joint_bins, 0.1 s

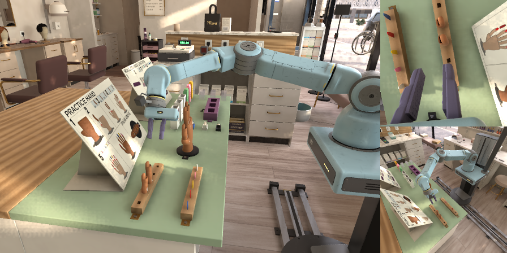R joints 19 77 67 58 -54 73 92, 733 164 161, -1 57 -82, 100 0 -1, 26. Torso joints 559. Base. Camera 495 876 514, 14 -91 -40, -99 -16 0

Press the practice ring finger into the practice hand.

122 133 126 122 128 126 127 92 128 128 128 128
